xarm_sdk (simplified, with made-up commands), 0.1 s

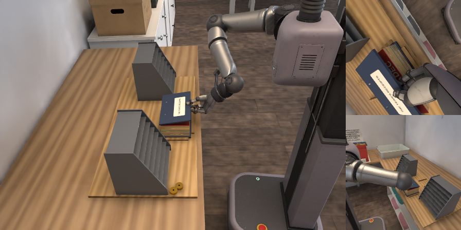R 422 4 860, 99 13 -7, -6 -9 -99, 0, tips 13 32 104, 19 45 104, 4 43 103, -8 32 49. Base. Camera 303 902 1561, 16 -76 -64, -99 -15 -6
arm.set_servo_cartesian([422.1, 4.1, 860.4, -94.1, -4.9, -82.2])
arm.set_gripper_position(0)
arm.move_thumb(12.5, 31.9, 104.0)
arm.move_index(19.5, 45.3, 104.1)
arm.move_middle(4.1, 43.5, 103.4)
arm.move_ring(-7.9, 31.9, 48.8)
base.move(0.0, 0.0, 0.0)

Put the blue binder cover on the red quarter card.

arm.set_servo_cartesian([412.2, 2.9, 866.1, -97.2, -4.1, -82.4])
arm.move_thumb(12.5, 30.9, 104.0)
arm.move_index(19.5, 46.3, 104.1)
arm.move_middle(4.1, 44.5, 103.4)
arm.move_ring(-7.9, 31.8, 48.8)
base.move(-0.1, 0.0, 0.0)
